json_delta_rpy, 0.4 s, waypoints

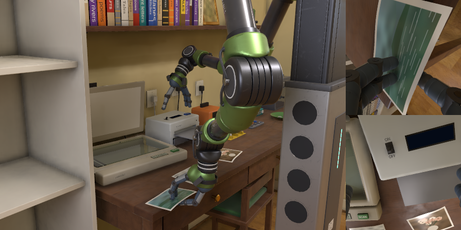R 592 -227 187, 6 5 -100, -15 -99 -6, 126, tips 0 -75 146, 12 74 147, -12 74 147. L 222 209 12, 64 19 -74, -72 -21 -67, 11, tips 0 14 146, 12 -15 146, -12 -15 146. Camera -445 1027 546, 63 -74 -24, -76 -64 0

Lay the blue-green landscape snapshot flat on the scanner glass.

{"right": {"position": {"x": -0.3, "y": -0.1, "z": 0.1}}, "left": {"position": {"x": 0.2, "y": -0.3, "z": 8.1}, "rotation": {"roll": 0.0, "pitch": 0.0, "yaw": 0.1}, "grip": 0.00, "thumb": {"thumb_x": 0.0, "thumb_y": -7.9, "thumb_z": 0.1}, "index": {"index_x": 0.0, "index_y": 6.7, "index_z": 0.1}, "middle": {"middle_x": 0.0, "middle_y": 6.6, "middle_z": 0.1}}}
